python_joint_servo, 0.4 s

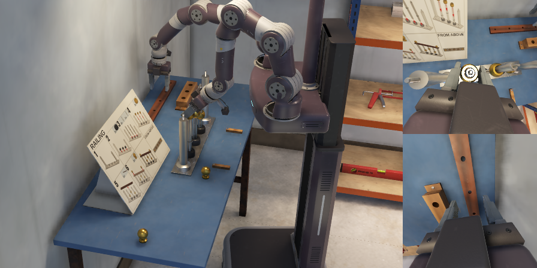R joints 28 68 13 56 1 43 -105, 519 -434 85, 0 1 -100, 97 -24 0, 60. L joints -31 13 43 121 1 -38 -1, 386 -4 204, 56 -32 -76, -51 -86 -1, 42. Torso joints 789. Base. Camera 374 2028 1415, -2 -84 -54, -100 1 1
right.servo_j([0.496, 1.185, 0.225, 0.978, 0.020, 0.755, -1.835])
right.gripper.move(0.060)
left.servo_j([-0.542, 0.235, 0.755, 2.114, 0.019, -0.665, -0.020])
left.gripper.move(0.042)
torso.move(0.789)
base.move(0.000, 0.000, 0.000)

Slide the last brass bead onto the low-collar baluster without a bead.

right.servo_j([0.496, 1.367, 0.208, 0.848, 0.021, 0.717, -1.836])
left.servo_j([-0.540, 0.490, 0.882, 1.917, 0.014, -0.851, -0.016])
left.gripper.move(0.032)
